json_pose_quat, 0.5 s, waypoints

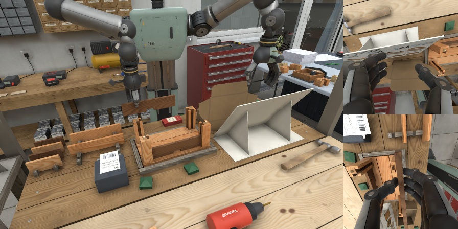R 460 -145 1098, -6 -1 -100, -97 -24 6, 6, tips 0 -12 144, 23 11 146, 0 12 146, -23 12 146. L 542 384 1190, 0 0 -100, 0 -100 0, 64, tips 0 42 145, 23 -40 147, 0 -40 147, -23 -40 147. Base. Camera 1257 -43 1498, -86 7 -51, 10 99 -4
{"right": {"position": [0.460, -0.145, 1.098], "rotation": [0.023, 0.789, -0.614, -0.019], "gripper": 0.006, "thumb": [0.000, -0.012, 0.144], "index": [0.023, 0.011, 0.146], "middle": [0.000, 0.012, 0.146], "ring": [-0.023, 0.012, 0.146]}, "left": {"position": [0.542, 0.384, 1.190], "rotation": [0.001, -1.000, 0.000, 0.001], "gripper": 0.064, "thumb": [0.000, 0.042, 0.145], "index": [0.023, -0.040, 0.147], "middle": [0.000, -0.040, 0.147], "ring": [-0.023, -0.040, 0.147]}, "base": [0.000, 0.000, 0.000]}

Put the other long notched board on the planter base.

{"right": {"position": [0.451, -0.074, 1.082], "rotation": [0.021, 0.789, -0.614, -0.024], "gripper": 0.000, "thumb": [0.000, 0.010, 0.132], "index": [0.023, -0.002, 0.141], "middle": [0.000, -0.002, 0.140], "ring": [-0.023, -0.001, 0.140]}, "left": {"rotation": [0.001, -1.000, 0.000, 0.002]}}
